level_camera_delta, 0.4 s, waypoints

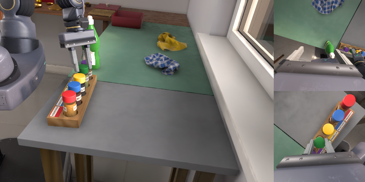R -157 356 725, 19 95 -24, -79 0 -61, 37. L -100 148 1035, 0 100 0, 13 0 -99, 110. Base. Camera 1259, 4 52 86, 100 -8 0

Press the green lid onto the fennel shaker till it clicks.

R501506500500500500490 L500500500 B500500500
